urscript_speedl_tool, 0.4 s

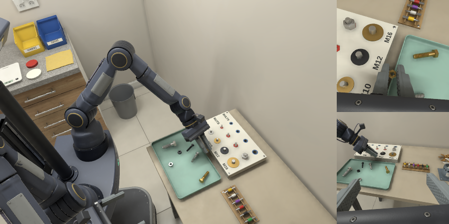R -200 760 293, 76 34 56, 61 -6 -79, 110. L 61 955 616, 45 70 -56, -78 0 -62, 12. Base. Camera 1023, -8 75 66, 99 11 0

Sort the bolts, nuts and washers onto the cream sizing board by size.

speedl(in_tool([0.000, 0.000, 0.000, 0.00, 0.00, 0.00]), a=5) # right
rq_move(0) # right
speedl(in_tool([-0.040, -0.226, -0.080, 0.33, -0.01, -0.32]), a=5) # left
rq_move(255) # left
set_base([0.000, 0.000, 0.000])
